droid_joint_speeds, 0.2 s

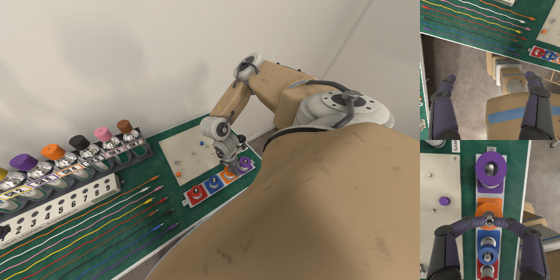R joints 81 44 -125 130 -76 -28 15, 194 -361 73, -8 -23 -97, -95 31 0, 10, tips 0 -14 130, 0 12 130. L joints 141 25 -98 114 -84 48 -91, 294 183 448, 0 0 -100, 0 -100 0, 126, tips 0 75 146, 0 -74 147. Torso joints 556. Base. Head -49 51. Camera 67 -59 665, 41 -48 -77, -76 -65 0

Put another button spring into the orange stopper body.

[-0.14, -0.02, -0.01, -0.18, 0.11, -0.09, -0.15, 1.00, 0.000, 0.000, 0.000, 0.000, 0.000, 0.000, 0.00, 0.00, 0.00, 0.00, 0.00, 0.00, 0.00, 0.00, 0.000, 0.000, 0.000, 0.000, 0.000, 0.000, 0.000, 0.000, 0.000, 0.00, 0.00, 0.00]
